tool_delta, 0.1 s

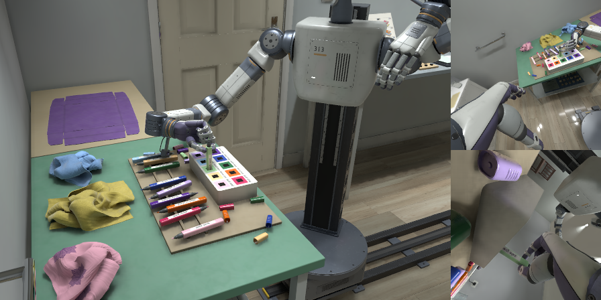R -52 535 1073, 40 4 -92, 92 1 40, 4, tips 15 33 124, 16 60 126, 6 44 67, -10 41 60, -21 41 53. L 434 294 1011, 0 98 21, 79 -12 59, 96, tips 15 12 123, 21 -106 124, 4 -106 125, -13 -107 122, -28 -104 102. Base. Camera 1456, 0 45 89, 100 0 0

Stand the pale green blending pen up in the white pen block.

R500500500500500500496t501506499i501494498m500500500r500500500l501500501 L500500500 B500500500
